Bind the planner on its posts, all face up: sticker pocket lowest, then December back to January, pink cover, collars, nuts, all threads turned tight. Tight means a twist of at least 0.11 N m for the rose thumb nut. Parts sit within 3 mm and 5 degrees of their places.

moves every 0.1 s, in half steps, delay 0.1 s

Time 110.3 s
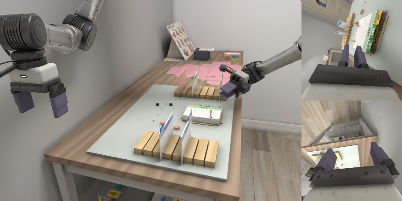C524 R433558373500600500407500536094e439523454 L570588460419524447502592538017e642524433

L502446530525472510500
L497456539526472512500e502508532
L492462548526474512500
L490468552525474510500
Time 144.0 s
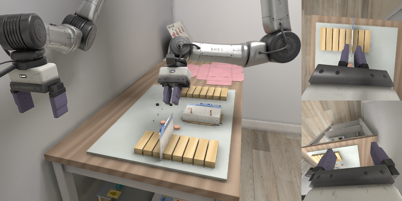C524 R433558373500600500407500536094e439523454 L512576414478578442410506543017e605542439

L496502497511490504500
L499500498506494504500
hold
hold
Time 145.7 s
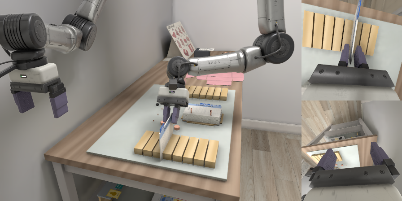C524 R433558373500600500407500536094e439523454 L511593414479582446407500537015e602543443

hold
hold
hold
hold
L500478500
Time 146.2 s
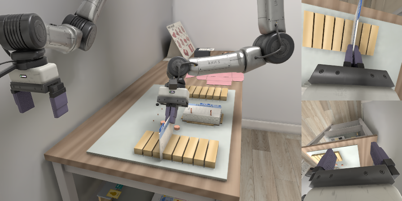C524 R433558373500600500407500536094e439523454 L511593414479582446407500537002e602543443

L500458500499502498500
L503454505491508495500
L507462510483516493500
L512476516480522490500
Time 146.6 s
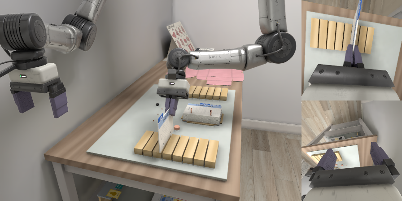C524 R433558373500600500407500536094e439523454 L512585415478580444409504541002e603543442

L519486520477526489500e527492487
L525492523475526490500e532490489
L529494528474526488500e537490493
L534494532474526488500
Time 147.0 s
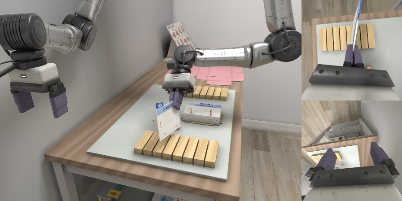C524 R433558373500600500407500536094e439522454 L516582419473571435419520555002e609541440

L538494532474526488500
L542496535475526490500
L545496538475526490500
L547496537474526488500
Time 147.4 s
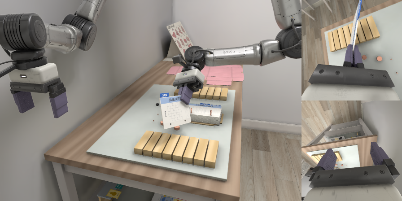C524 R433558373500600500407500536094e439523454 L525581427464560428434538564002e618539440

L547496537474526488500e544482494
L548498539475526490500e541480493
L551500540475526490500e540478496
L551500540476526487500
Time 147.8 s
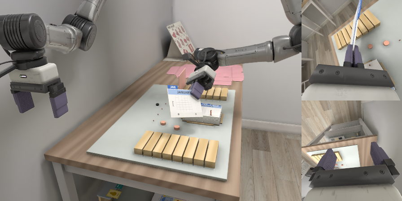C524 R433558373500600500407500536094e439523454 L534580434455550426449554567002e628534439

L550502538476526487500
L546502535474526488500
L544504534474526488500
L541504533475526490500
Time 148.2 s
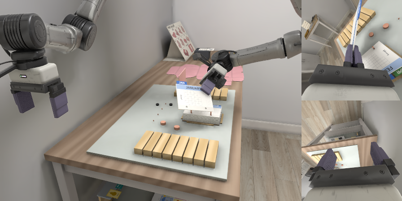C524 R433558373500600500407500536094e439522454 L546580444443539428470572562002e637530439

L540506532475526490500
L536508527475526490500
L529508523474526488500e512490488
L523510520476526487500e506492486
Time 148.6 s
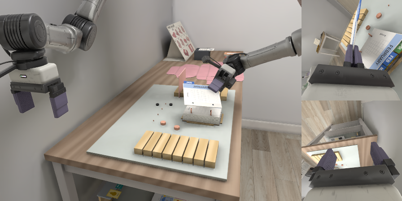C524 R433558374500600500407500536094e439522454 L555582450432530434488585551002e642526439

L519512515476526487500e505494487
L511512513475524490500
L504514509477524489500
L500516504482520491500
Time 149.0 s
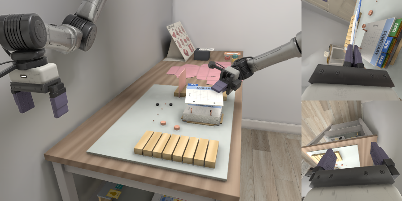C524 R433558373500600500407500536094e439523454 L558584454422525442504594535002e643525436

L498520501487514495500
L498524501492508497500
L499526503
L500516500
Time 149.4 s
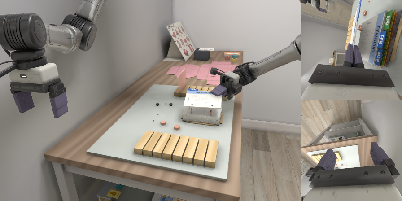C524 R433558373500600500407500536094e439523454 L558588454418523448510596526002e642525434

hold
hold
hold
L501500502501504502500
L501500502501506502500
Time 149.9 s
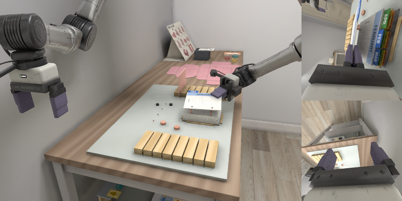C524 R433558373500600500407500536094e439523454 L558590454418523448510596526002e641526435

L501500502501506502500
L500500500501506502500
hold
hold
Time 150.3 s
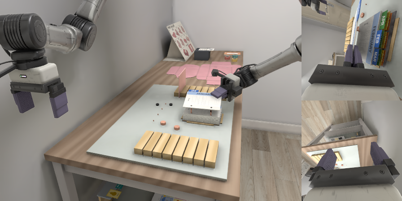C524 R433558374500600500407500536094e439523454 L558590454415522452510596526002e641526434

hold
L499506503500502500500
L500512500
L500516500
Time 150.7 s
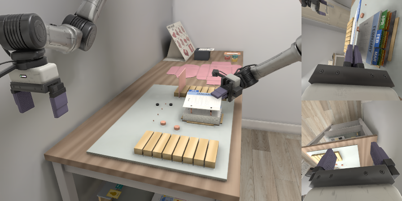C524 R433558373500600500407500536094e439523454 L558591454415522453510596526002e641526433

L498516501
L498516501
L500516500
hold
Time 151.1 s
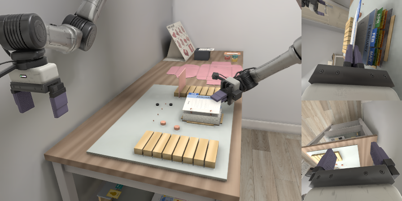C524 R433558373500600500407500536094e439523454 L558594454415522453510596526002e639527434

L500504500
hold
L500500500
L500498500498500501515
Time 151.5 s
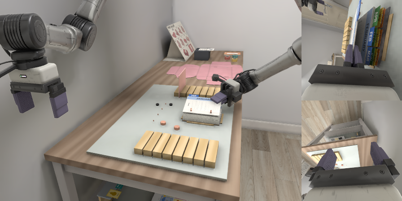C524 R433558373500600500407500536094e439523454 L558596454415522453510596526002e638528435

hold
L500500500
hold
hold
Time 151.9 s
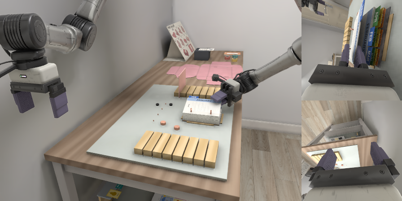C524 R433558373500600500407500536094e439523454 L558596454415522453510596525017e638528435

hold
L503500501
L518500509
L535500521
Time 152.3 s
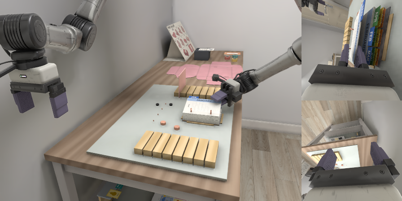C524 R433558373500600500407500536094e439523454 L558596454415521453510596525017e638528435

L545498527502504495500
L541496529505508491500
L523490524506516486500
L504486522509522478500e521472470
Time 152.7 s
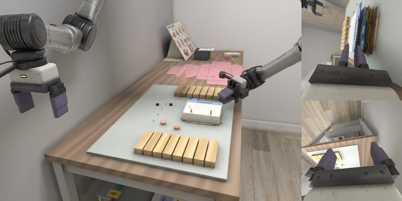C524 R433558373500600500407500536094e439523454 L567595460414527457516595527017e643525436

L494484523510524475500
L486482527510526475500
L481484534509526473500
L477484536509526473500
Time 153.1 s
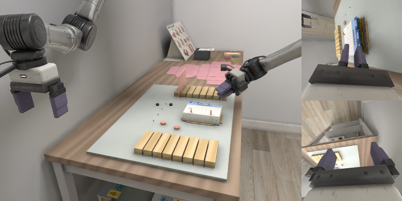C524 R433558373500600500407500536094e439522454 L566591466414546476539588528017e647519430

L473482540512526474500
L470480544510524475500
L467482547510524475500e475514481
L464482549510526475500e457524472
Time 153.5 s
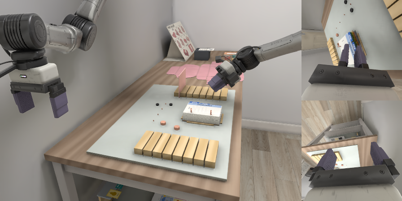C524 R433558373500600500407500536094e439523454 L560587475423563495560576525017e647518428

L461484548510526475500e442530468
L462484550512526474500
L460484551512526474500
L462486550511526472500
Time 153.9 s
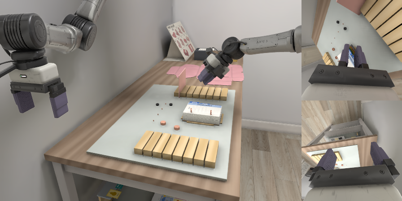C524 R433558373500600500407500536094e439522454 L551583486437576515577561517017e635524422

L463486552511526472500
L464486549510526475500
L465488546510526475500
L467488545511524472500
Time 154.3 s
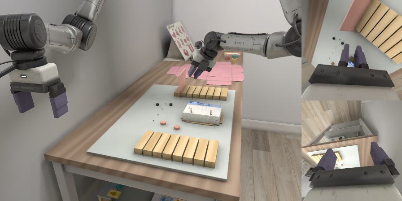C524 R433558373500600500407500536094e439523454 L543580497457585531590544504017e614532417

L469488542511524472500
L472490538512526474500
L476492534512526474500
L478494528509524473500
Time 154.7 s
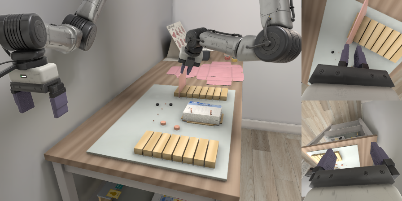C524 R433558373500600500407500536094e439523454 L537578506482588544596525489017e591536417

L484494526509524473500
L490496520512524474500
L494498514511522477500
L497498508508520480500
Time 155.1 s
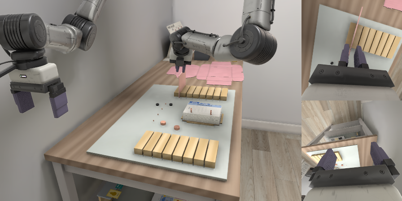C524 R433558373500600500407500536094e439523454 L534577511508585551596508473017e574535417

L500498504506514486500
L501500502505508491500
hold
hold
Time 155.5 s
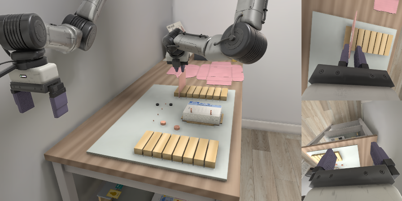C524 R433558373500600500407500536094e439523454 L534577512521582554593500464017e567533418

hold
L500516500
L500532500
L500544500
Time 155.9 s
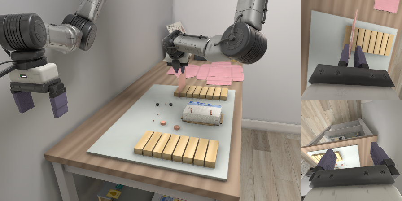C524 R433558373500600500407500536094e439522454 L534579512521582553593500464017e567533418

L500552500
L500542500
L502528499
hold
